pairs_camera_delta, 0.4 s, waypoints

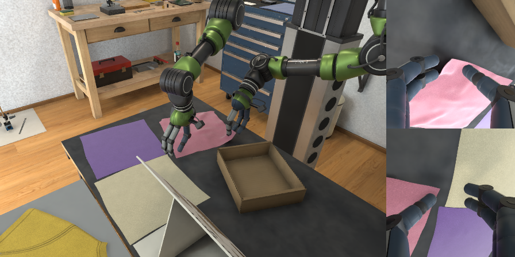R -59 68 902, -23 93 29, -56 11 -82, 39, tips 0 -29 146, 12 27 146, -12 27 147. L 144 6 979, -21 88 42, -65 20 -74, 33, tips 0 25 146, 12 -24 147, -12 -24 146. Base. Camera 617, 1 -82 -58

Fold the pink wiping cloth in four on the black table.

R: position x=+2 y=-17 z=-2 rotation rx=+0.0 ry=+3.0 rz=+2.1 grip=-1 thumb thumb_x=+0 thumb_y=+1 thumb_z=+0 index index_x=+0 index_y=-1 index_z=+0 middle middle_x=+0 middle_y=-1 middle_z=+0 | L: position x=-4 y=-14 z=-13 rotation rx=+6.5 ry=-9.8 rz=-6.4 grip=+4 thumb thumb_x=+0 thumb_y=+2 thumb_z=+0 index index_x=+0 index_y=-2 index_z=+0 middle middle_x=+0 middle_y=-2 middle_z=+0 | base forward=+0 left=+0 turn_left=+0.0
